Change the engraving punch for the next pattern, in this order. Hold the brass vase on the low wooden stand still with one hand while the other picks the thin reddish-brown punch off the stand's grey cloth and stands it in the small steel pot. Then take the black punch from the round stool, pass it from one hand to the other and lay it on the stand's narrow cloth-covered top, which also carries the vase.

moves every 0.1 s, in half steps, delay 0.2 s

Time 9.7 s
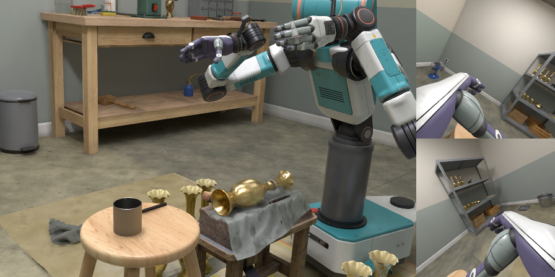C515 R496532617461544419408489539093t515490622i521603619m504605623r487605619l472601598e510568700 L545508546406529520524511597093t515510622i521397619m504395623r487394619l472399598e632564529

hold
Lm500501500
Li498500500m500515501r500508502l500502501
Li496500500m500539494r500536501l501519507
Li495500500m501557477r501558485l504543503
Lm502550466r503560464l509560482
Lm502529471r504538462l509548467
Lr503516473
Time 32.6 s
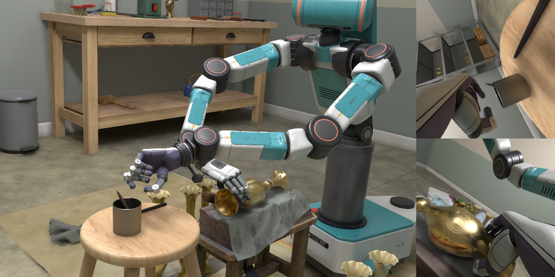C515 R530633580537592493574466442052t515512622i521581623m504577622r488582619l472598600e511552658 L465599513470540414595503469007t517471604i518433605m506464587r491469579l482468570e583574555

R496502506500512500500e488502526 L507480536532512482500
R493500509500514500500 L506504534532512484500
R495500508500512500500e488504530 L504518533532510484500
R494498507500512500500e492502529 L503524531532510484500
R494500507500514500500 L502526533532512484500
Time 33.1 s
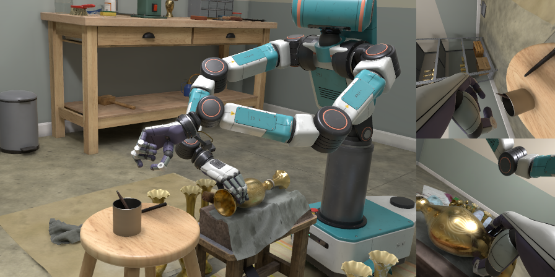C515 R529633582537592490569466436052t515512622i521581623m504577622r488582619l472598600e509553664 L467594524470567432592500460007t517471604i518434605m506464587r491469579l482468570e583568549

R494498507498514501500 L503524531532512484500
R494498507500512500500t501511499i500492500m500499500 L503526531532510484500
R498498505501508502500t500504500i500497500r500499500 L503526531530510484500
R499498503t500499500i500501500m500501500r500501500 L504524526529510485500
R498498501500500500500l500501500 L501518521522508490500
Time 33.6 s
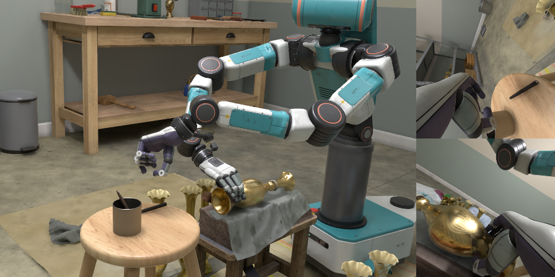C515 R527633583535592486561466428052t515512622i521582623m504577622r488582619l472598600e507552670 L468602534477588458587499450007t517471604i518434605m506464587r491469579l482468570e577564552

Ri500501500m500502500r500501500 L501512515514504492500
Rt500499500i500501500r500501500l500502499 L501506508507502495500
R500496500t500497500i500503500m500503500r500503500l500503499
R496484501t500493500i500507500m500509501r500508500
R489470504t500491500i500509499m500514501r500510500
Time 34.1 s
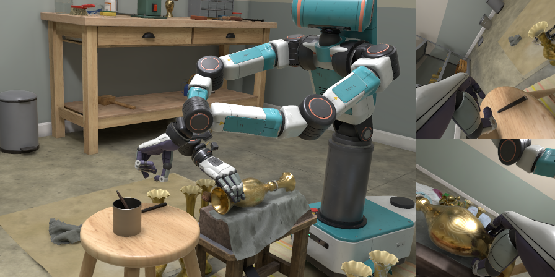C515 R527633583535592485560466428056t515510622i521584623m504579622r488584619l472600599e507552670 L468606538482595472584500445007t517471604i518434605m506464587r491469579l482468570e574562555

R484456508t500491500i500509499m500514501r500509500
R483450511t500495500m500509500r500506500
R482446513498504501500
R481444518496510500500
R485444527492516501500
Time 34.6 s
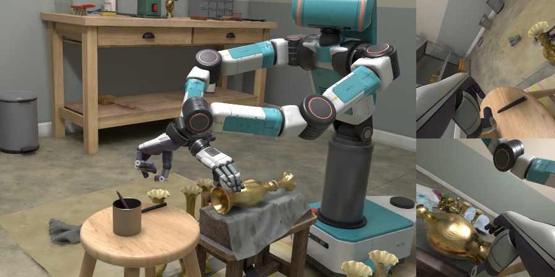C515 R523623585535593485560466428081t515499622i521595622m504595623r488596619l472601598e503544675 L468606538482594472584500445007t517471604i518434605m506464587r491469579l482468570e574562555

R486446535488522502500
R488448537487524501500
R491454533487524501500
R492466524490518502500
R494478517494512500500
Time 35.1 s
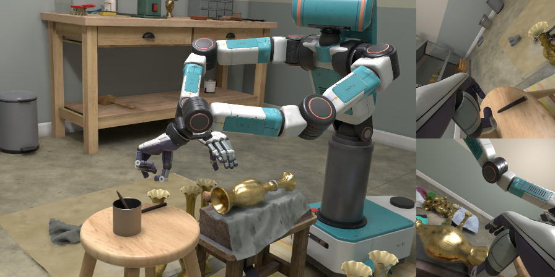C515 R519608593529591470547459421081t515499622i521596621m504596623r488596619l472601598e500536696 L468606538482594472584500446007t517471604i518434605m506464587r491469579l482468570e574562555

R498488507
R501496502
Rl500499500
Rl500499501
Rl500498501
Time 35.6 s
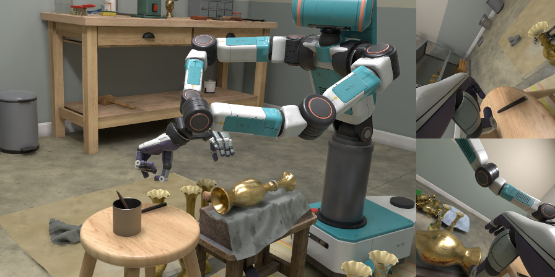C515 R518604596527590465541456420082t515499622i521596621m504596623r488596619l472601599e501535702 L468606538482594472584500446007t517471604i518434605m506464587r491469579l482468570e574562555

Rl500498501
Rl500498501
L501496502
Rl500498501
Rl500498501
Rl500497502
hold
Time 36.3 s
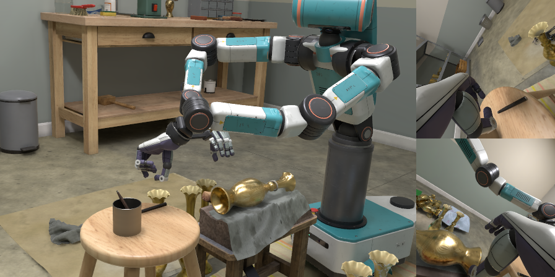C515 R518604596527590465541456420082t515499622i521596621m504596623r488596619l472597601e501535702 L468606538482594472584500446007t517471604i518434605m506464587r491469579l482468570e574562555

R500506500l500499501 L502506499e499512503
R500522500e494524500 L500524500502500499500e496538506
R500536500501500497500e489542504 L501542502e494564507
R500538500e488546507 L500544500e497574503
R500524500e489536506 L501524497e498560501
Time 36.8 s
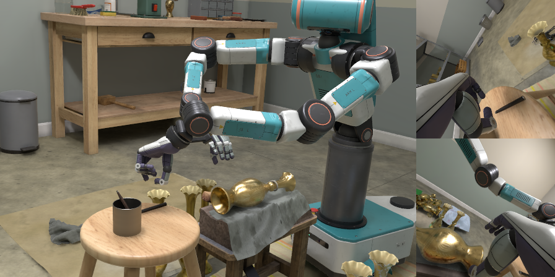C515 R518609596527590465540456419082t515499622i521596621m504596623r488596619l472595602e500541702 L468612539483595473584500445007t517471604i518434605m506464587r491469579l482468570e573570556

R500508500499500503500e494518507 L500504500498500501500e497534503
L500492500e498512505
R503496501 Le499500503
hold
hold
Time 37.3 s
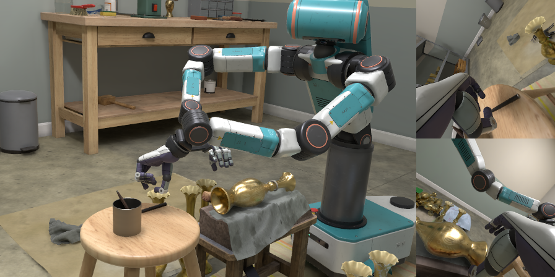C515 R518612596527590465541456420082t515499622i521596621m504596623r488596619l472595602e498545703 L468614538482595473584500446007t517471604i518434605m506464587r491469579l482468570e572578557

hold
Ri499501500m500498500
Rt500497500i498503499m500485499r499491501l500497501
Rt500494500i496506498m500466492r500470496l501481504
Rt500492500i495506498m501449472r502446478l505458498
Ri496505498m502460472r503450465l509445476
Rm502477475r503467464l508458468
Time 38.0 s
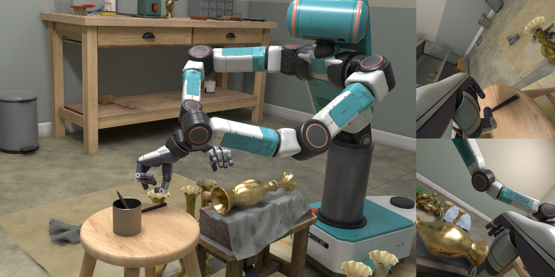C515 R518612596527590465540456420075t515495622i518600620m504571619r487576618l473583605e498545703 L468614538483595473584500446007t517471604i518434605m506464587r491469579l482468570e572578557

Rm501492487r502487478l504481475
Rt500499500m500496493r501496491l502497488
Rm500498496r501499497l502499495
Rm500499498l502499496 L498510501502500499500
Rr500500499 L497528499506500498500
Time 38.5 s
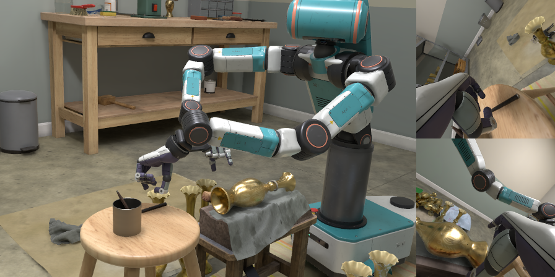C515 R518612596527590465540456420065t515490622i515603618m506537588r491532579l480534574e498545703 L468614538483595473584500446007t517471604i518434605m506464587r491469579l482468570e572578557

L494542496509500495500
Rl501500499 L493548494511500494500
L496540500507500495500
L500530500503500497500
L498520501502500499500
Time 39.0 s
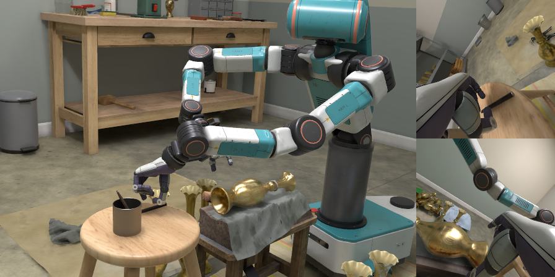C515 R518612596527590465540456420065t515490622i515603618m506536587r492531578l481533571e498545703 L467625538487597480584500445007t517471604i518434605m506464587r491469579l482468570e567575561

L499516498
L500510500
L502510499
hold
Li499498502
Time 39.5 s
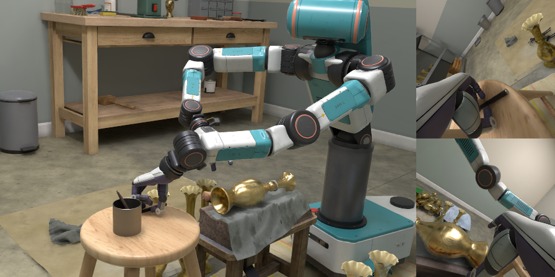C515 R518612596527590465540456420065t515490622i515603618m506536587r491531578l481533571e498545703 L467628538486597481584501445006t517471604i518435604m506464587r491469579l482468570e565573562

Li500499502
L504506499t500496500i500503501
L504504499t500495500
L504502499i500504500
Lt500497500i501504500
Lt500498500i501504500
Lt500498500i501504500
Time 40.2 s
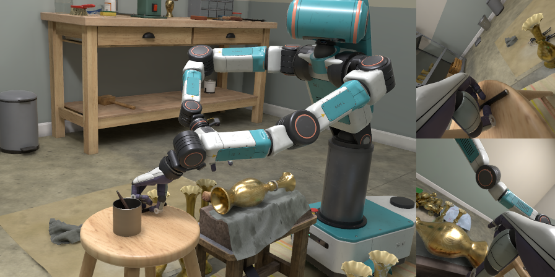C515 R518612596527590465540456420065t515490622i515603618m506536587r491531578l481533571e498545703 L467628538487597481584501445000t517466604i518439604m506464587r491469579l482468570e565573562

Lt500497500i500504499
Lt500497500i500505499
Lt500501499i500501499
Lt501498497i501503498m500501498r500500497l500500499
Lm500502496r501501496l501501497
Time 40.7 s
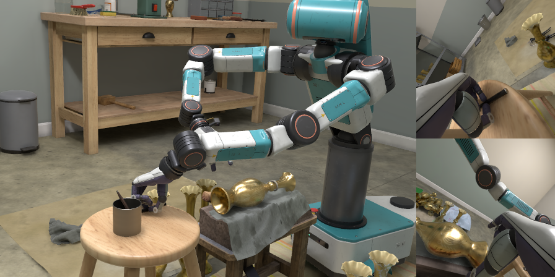C515 R518612596527590465540456420065t515490622i515603618m506536587r491531578l481533571e498545703 L467628538487597481584500445000t517463605i519443604m506464587r491469579l482468570e565573562

Lt501496498i501503498m500502496r501501496l501501496
Lt500497499i500504499m500502496r500501496l502501496
Lm500502496r500501496l501500497
Lm500501496r500501496l501500497
Li501504498m500501496r500501496
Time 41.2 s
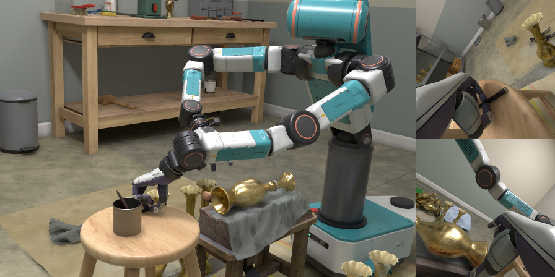C515 R518612596527590465540456420065t515490622i515603618m506536587r491531578l481533571e498545703 L467628538487597480584500445000t518462603i519444603m506467581r492470574l483469565e566573562

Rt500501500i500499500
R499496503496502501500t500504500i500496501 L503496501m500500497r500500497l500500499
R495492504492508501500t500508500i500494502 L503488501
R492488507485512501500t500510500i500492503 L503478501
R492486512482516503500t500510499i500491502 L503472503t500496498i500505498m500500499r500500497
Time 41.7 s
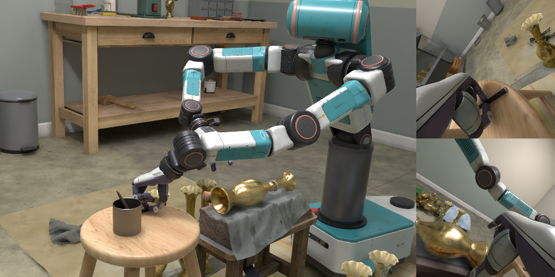C515 R517612596526589463539455420061t515493622i515601619m506536587r491531578l481533571e499546705 L467628538487597480584500445000t518462604i520444603m507467577r492471570l483469562e566574561

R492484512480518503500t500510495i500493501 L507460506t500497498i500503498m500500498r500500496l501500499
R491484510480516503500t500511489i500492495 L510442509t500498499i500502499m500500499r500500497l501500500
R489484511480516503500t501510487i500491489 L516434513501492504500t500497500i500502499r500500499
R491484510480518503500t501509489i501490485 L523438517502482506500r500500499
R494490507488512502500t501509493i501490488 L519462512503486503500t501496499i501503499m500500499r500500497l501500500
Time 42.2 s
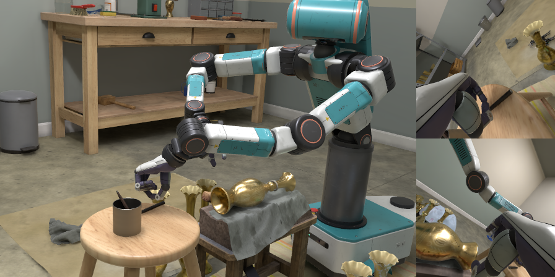C515 R514608598517581445529442424037t515510615i515588619m506536587r491531578l481533571e503556719 L469616539487597480584501446000t518460602i520448602m507467575r492471568l483469560e571577557

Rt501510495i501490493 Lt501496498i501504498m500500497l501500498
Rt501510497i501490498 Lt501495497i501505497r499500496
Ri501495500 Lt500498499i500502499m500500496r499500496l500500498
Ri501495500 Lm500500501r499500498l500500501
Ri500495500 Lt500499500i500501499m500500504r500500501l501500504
